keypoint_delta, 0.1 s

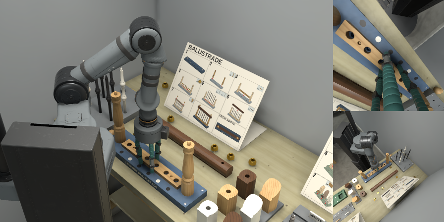R -75 1178 1166, 0 100 0, -73 0 -69, 57. Base. Camera 2083, -1 63 78, 100 1 0

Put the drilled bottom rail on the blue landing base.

R500501500511499511489499490 B500500500
